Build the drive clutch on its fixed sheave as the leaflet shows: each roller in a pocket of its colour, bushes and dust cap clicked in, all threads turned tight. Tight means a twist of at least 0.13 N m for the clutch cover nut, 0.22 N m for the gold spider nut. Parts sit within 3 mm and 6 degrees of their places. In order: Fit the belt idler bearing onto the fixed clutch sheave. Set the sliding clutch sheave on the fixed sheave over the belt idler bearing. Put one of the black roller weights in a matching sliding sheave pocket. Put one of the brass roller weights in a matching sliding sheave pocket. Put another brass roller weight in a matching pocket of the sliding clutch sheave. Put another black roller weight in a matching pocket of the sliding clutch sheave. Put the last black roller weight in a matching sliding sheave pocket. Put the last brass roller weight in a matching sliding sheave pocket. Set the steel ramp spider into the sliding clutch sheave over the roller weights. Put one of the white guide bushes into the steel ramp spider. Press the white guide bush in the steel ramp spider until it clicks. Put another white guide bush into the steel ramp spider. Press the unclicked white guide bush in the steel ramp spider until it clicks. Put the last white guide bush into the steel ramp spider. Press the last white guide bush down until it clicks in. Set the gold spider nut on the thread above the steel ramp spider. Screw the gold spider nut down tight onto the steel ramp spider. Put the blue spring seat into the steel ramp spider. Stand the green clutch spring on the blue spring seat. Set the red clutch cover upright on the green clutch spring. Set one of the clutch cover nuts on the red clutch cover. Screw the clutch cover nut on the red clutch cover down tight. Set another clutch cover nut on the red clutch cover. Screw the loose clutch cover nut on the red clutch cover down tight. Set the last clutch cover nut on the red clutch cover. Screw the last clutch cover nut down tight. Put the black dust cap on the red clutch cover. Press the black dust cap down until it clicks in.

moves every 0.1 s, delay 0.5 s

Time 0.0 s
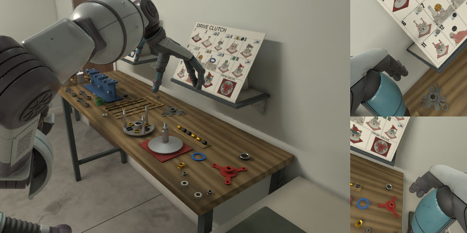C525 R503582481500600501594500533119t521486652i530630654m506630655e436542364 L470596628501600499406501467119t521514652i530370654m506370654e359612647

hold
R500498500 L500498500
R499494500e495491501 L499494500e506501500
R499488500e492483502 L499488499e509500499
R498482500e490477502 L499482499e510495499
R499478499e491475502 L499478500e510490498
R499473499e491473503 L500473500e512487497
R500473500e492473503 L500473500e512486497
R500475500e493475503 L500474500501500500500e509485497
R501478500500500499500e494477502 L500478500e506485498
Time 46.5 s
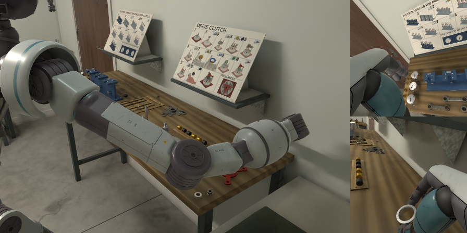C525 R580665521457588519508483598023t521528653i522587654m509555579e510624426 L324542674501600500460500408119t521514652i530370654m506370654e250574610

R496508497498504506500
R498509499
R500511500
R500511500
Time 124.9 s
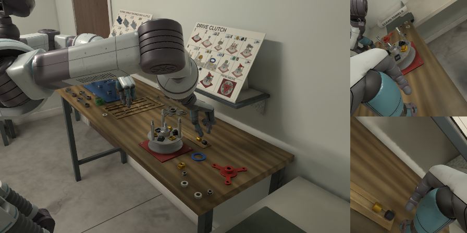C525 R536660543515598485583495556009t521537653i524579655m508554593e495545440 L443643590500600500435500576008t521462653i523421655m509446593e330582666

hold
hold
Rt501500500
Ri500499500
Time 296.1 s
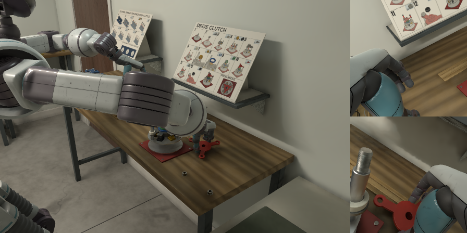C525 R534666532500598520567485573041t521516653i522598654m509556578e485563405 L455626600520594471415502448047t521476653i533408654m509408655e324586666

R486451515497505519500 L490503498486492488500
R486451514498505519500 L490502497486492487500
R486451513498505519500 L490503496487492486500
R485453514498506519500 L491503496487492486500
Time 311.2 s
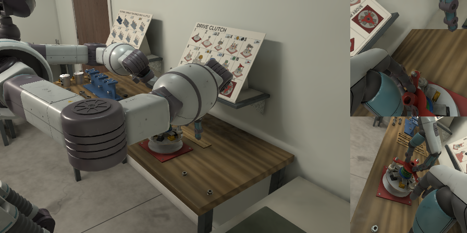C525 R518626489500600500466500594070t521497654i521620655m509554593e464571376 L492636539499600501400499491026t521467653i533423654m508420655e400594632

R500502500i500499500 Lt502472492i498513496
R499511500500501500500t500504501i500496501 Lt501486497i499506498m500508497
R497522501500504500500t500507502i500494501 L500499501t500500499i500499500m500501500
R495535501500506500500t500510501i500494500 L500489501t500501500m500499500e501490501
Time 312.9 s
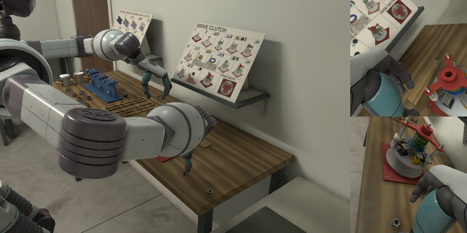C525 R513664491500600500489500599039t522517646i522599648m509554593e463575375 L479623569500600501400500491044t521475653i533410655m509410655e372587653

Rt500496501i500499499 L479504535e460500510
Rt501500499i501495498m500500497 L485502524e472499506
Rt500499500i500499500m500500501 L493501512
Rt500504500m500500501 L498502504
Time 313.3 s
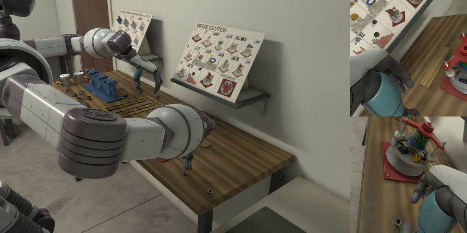C525 R513665491500600500489500599024t524527634i525587635m509554593e463575375 L467624588500600501400501491043t522474653i533410655m509410655e350587661

Rt500501500i500501501
R501500500t500504499i500496499m500500498
R500501501t500501500i500501501m500500499
R500509500t500501500i500499500
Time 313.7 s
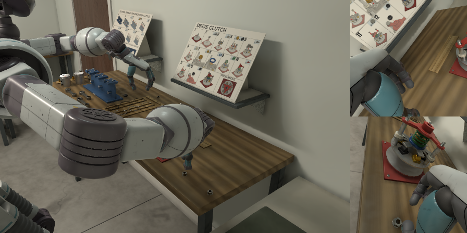C525 R513665491500600500489500599018t524530633i526581634m509554591e463575375 L459626602500600501400500491043t522474653i533410655m509410655e338587664

R500518500500501500500i500503501m500500501e505497503
R500525499501502500500t500501500e507496505
R501526500e507497507
R500523499e507499507
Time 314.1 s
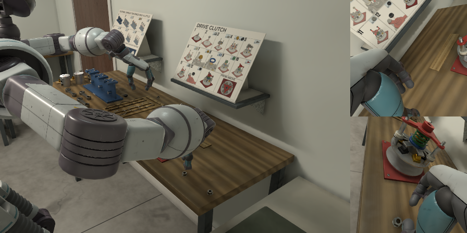C525 R513665491500600500489500599014t524533633i526580634m509554592e463575375 L459626602500600501400500491043t522474653i533410655m509410655e338587664

R499517500
R500508500
hold
hold
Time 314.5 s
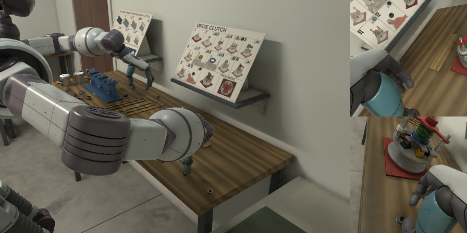C525 R513672491500600500491500600015t524533633i526583635m509554592e465574377 L459626602500600501400500491043t522474653i533410655m509410655e338587664

hold
Rt500502500i500498500
Rt500505500i500495500
hold
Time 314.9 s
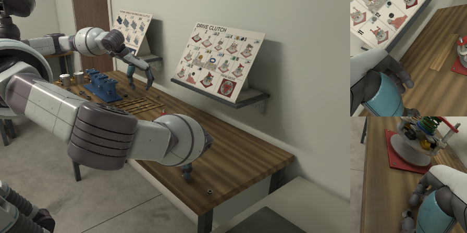C525 R513678491500600501491499600015t524534633i526583635m509554593e467573379 L459626602500600501400500491043t522474653i533410655m509410655e338587664

Ri500496501
Ri501496501
Rt500501500i501496501
Rt500501500i501495500
Rt500503500i500495500
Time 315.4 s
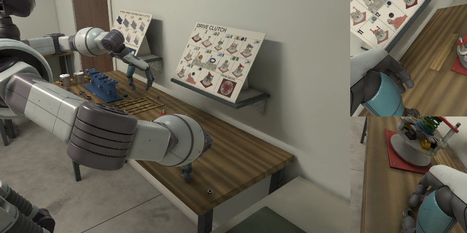C525 R513678491500600501491499600008t524538633i526579635m509554593e467574379 L459626602500600501400500491043t522474653i533410655m509410655e338587664

Rt500499500i499500500
Rt500502498i500499499m500500499
R501501499t500504498i500497499m500499496
hold
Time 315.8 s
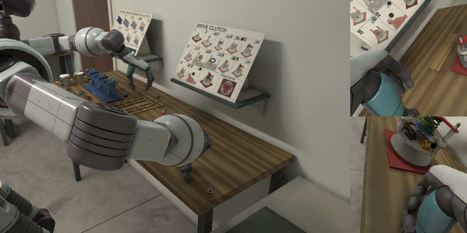C525 R513678491500600501491499600005t524539633i527575635m509554593e467574379 L459626602500600501400500491043t522474653i533410655m509410655e338587664

Ri501496499m500500496
Rt501505499m500500496
Rm500500496
R500500500m500500496
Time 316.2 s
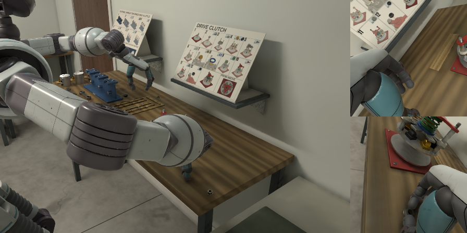C525 R513678491500600500491499600005t524539633i527574635m509554591e467574379 L459626602500600501400500491043t522474653i533410655m509410655e338587664

R500498500
R500494500m500500496
R500487501
R500479503i500495498m500500497
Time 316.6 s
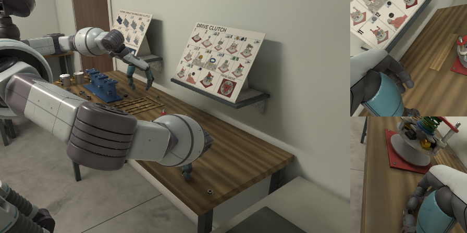C525 R513678491500600501491499600004t524540633i527574635m509554586e467574379 L459626602500600501400500491043t522474653i533410655m509410655e338587664

R499468512500497500500m500501498
R498459522499493500500
R497453530499491500500
R497452533499491500500m500501499
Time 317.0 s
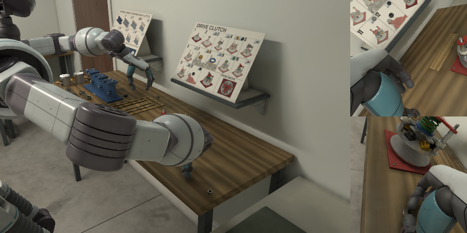C525 R513674491500600500491500600004t524540634i527574636m509554581e466574378 L459626602500600501400500491043t522474653i533410655m509410655e338587664

R497453535500490500500
R497454536500490501500e519479526
R496458539500490501500e523478530
R496463543500490500500e524477536
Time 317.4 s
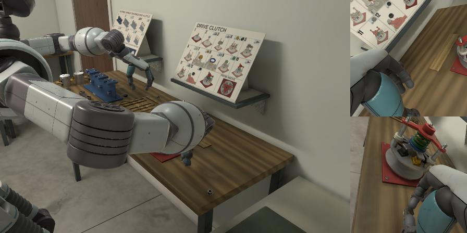C525 R512658500500600500482500598004t524540634i527574636m509555580e468570380 L459626602500600501400500491043t522474653i533410655m509410655e338587664

R495476549500490500500e526477543
R494491551500490501500 L500501501499500500500
R496502543500492501500
R498504531500495500500
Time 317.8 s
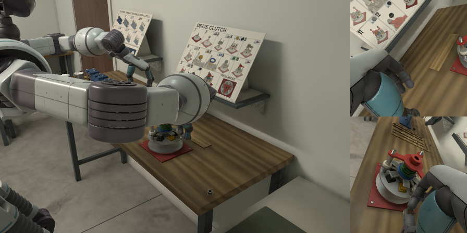C525 R510639515500600500468500595005t524540634i527574636m509556579e476562390 L459626602500600501400500491043t522474653i533410655m509410655e338588664

R498504515
R499501504501499499500
hold
hold
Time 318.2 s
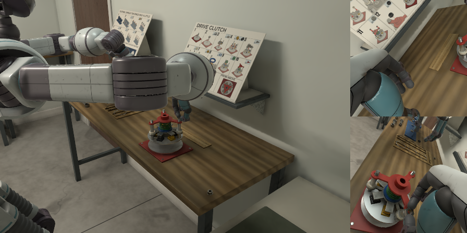C525 R509635532500600499457500590005t524540634i527574636m509556579e486554408 L459626602500600500400500491043t522474653i533410655m509410655e338588664

hold
hold
hold
R499505498
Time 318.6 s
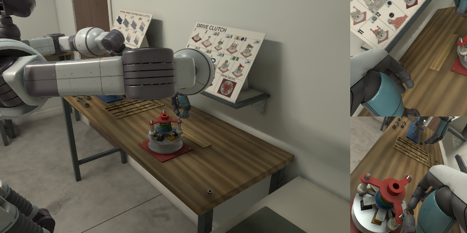C525 R508636536500600500455500589005t524540634i527574636m509556579e488553412 L459626602500600500400500491043t522474653i533410655m509410655e338587664

R499509497501500500500
hold
R500503499
hold
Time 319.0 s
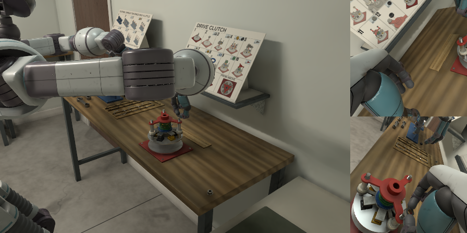C525 R508636536501600500455500589005t524540634i527574636m509556579e488553412 L459626602500600500400500491043t522474653i533410655m509410655e338588664

hold
hold
R500502500
R500504500500502500500
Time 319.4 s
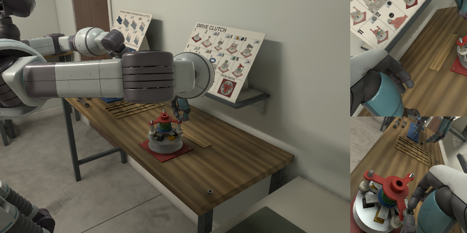C525 R508639535500600501455500589005t524540634i527574636m509556579e488554412 L459626602500600500400500491043t522474653i533410655m509410655e338588664

R500503500500515500500
R500501499500528500500
R500500498501533500500
R499500498501531500500
R499500499501529500500
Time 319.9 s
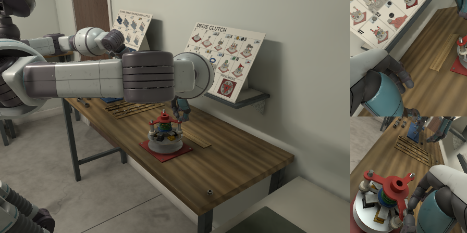C525 R508640536500600501456500590005t524540634i527574636m509556579e488554412 L459626602500600500400500491043t522474653i533410655m509410655e338588664

R499500499500528500500
R499500499500526499500
R498500499500525499500e497493499
R498500499500525500500e500513494
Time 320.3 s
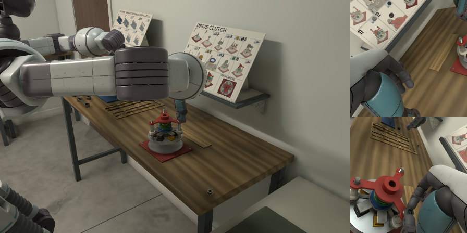C525 R508640535500600500500500600005t524540634i527574636m509556579e484550406 L459626602500600500400500491043t522474653i533410655m509410655e338588664

R498501499500529500500e502521492
R499501498500533499500
R498500499500537499500
R498499500500540499500e511498521
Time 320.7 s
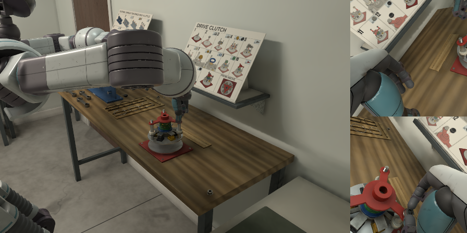C525 R508640534500600500536500593005t523540634i527574636m509556579e481543405 L459626602500600500400500491043t522474653i533410655m509410655e338587664

R498499500500537499500
R499499500500522499500
hold
hold
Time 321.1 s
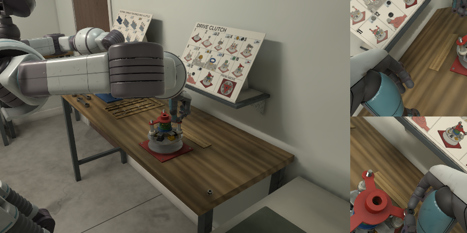C525 R508640534500600500569500572004t524540633i527574636m509556579e483548405 L459626602500600500400500491043t522474653i533410655m509410655e338588664

R499497500499500499500t501503499
R499495501t500501500i500498499
R499494501t500499500i500500499
R500494500i500501500
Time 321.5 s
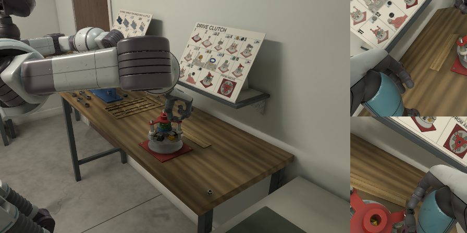C525 R508640534500600500589500545004t524540633i527574636m509556579e486547411 L459626602500600500400500491043t522474653i533410655m509410655e338587664

R500497499t500498500
R501497500t500498500i500502500
R501497501t500496500i499505500m500499505
R502497501t500493500i499508499m500500507
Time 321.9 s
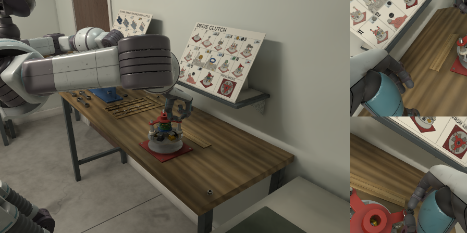C525 R507639534501600500589499545005t524540633i527574636m509556579e486546412 L459626602500600500400500491043t522474653i533410655m509410655e338587664

R502497501t501491501i499510499m500500507
R503497502t501489501i499510499m500500507
R503497502t500489503i499510501m500499506
R503498502t498489508i498510507m500499506
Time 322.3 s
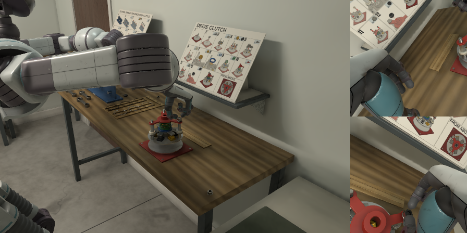C525 R508637534501600500589499545008t524538633i526577636m509555580e486545412 L459626602500600500400500491043t522474653i533410655m509410655e338587664

R504499502t496489513i497509511
R504500503t498491514i497511515
R504500503t501492511i498507512
R504500503t502497506
